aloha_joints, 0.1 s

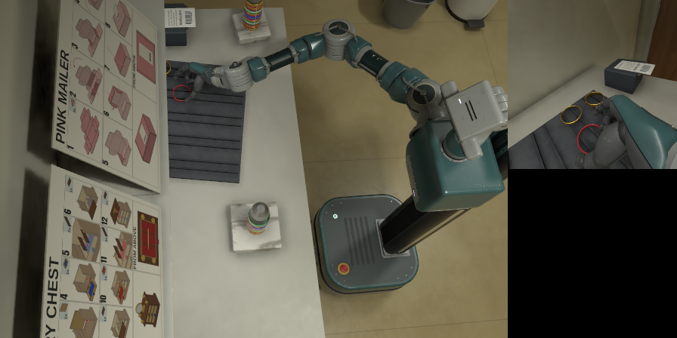R joints 60 57 -66 80 26 -54 123, 718 -396 46, 64 24 -73, 35 -94 0, 51, tips 15 2 124, 15 92 125, 6 44 74, -9 40 66, -21 39 59. Torso joints 623. Base. Camera 687 458 1514, -11 -36 -93, -99 10 8
[1.052, 0.990, -1.156, 1.399, 0.459, -0.945, 2.155, 0.53, 0.015, 0.002, 0.124, 0.015, 0.092, 0.125, 0.006, 0.044, 0.074, -0.009, 0.040, 0.066, -0.021, 0.039, 0.059, 0.623, 0.000, 0.000, 0.000]

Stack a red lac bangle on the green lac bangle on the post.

[1.050, 0.989, -1.156, 1.398, 0.457, -0.943, 2.157, 0.50, 0.015, 0.006, 0.124, 0.015, 0.089, 0.125, 0.006, 0.044, 0.074, -0.010, 0.041, 0.066, -0.021, 0.039, 0.059, 0.623, 0.000, 0.000, 0.000]
